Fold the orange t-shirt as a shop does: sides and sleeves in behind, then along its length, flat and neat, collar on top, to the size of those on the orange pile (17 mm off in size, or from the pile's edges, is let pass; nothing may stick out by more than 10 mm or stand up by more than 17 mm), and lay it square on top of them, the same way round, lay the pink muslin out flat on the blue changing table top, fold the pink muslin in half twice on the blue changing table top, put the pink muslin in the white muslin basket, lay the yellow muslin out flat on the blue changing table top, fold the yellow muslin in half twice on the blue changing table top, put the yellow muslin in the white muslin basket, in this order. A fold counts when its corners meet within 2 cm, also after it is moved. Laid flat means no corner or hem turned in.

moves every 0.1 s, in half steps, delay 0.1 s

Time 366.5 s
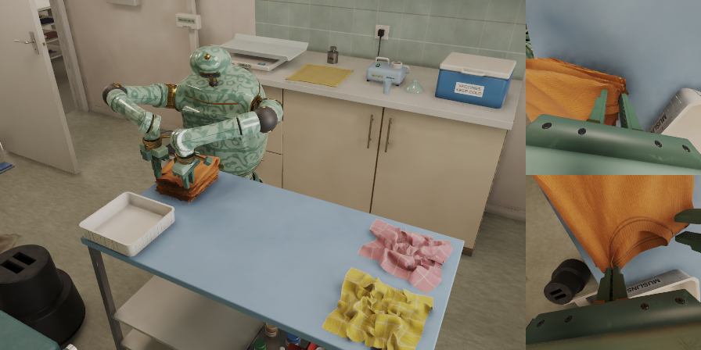C531 R395725622500600500578500437002e348665677 L426729612496597522453518413022e497665619

hold
hold
R500500500
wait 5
R502500502500500500510
R502498502500500500507
R500498502
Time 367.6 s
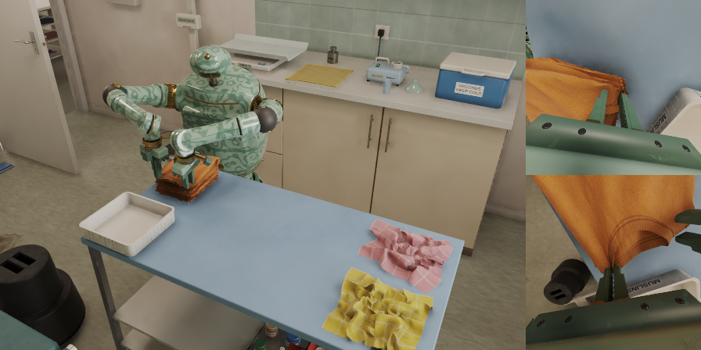C531 R395725622500600500578500437012e348665677 L426729611496597522453518413022e497665619

hold
R500500502500500500506 L500498502
L500496502
R500498500 L502492502
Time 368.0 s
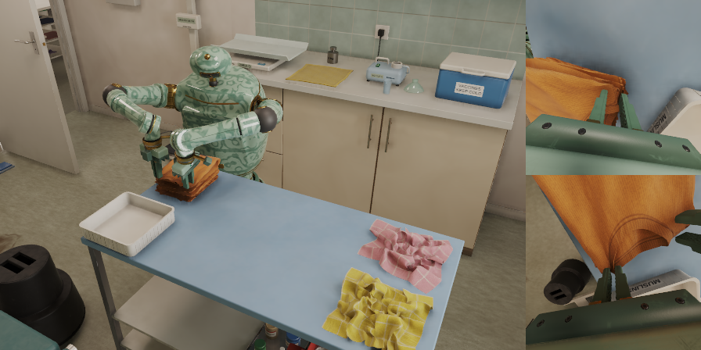C531 R395725622500600500578500437014e348665677 L426729611496597522453518413022e497665619

R500496500 L502488500
R500490502500500500504 L500484500
R502480502 L500482502
R500472502 L502478502
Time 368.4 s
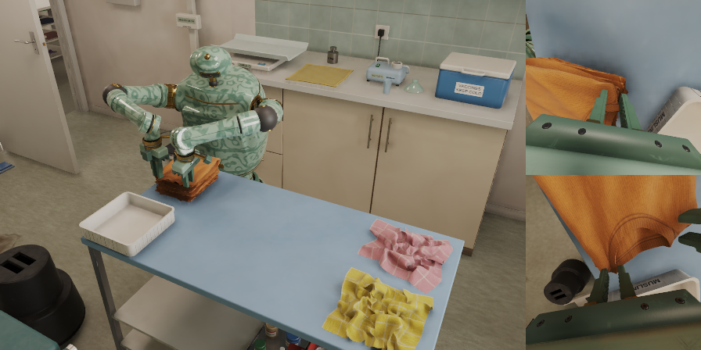C531 R395725622500600500578500437018e348664677 L426727611496597522453518413022e497664619

R500470502498500498500 L504476502
R500472502496500494500 L504474502
R498474504494500488500 L504472502500500502500
R496472506492500484503 L508472500498500504507
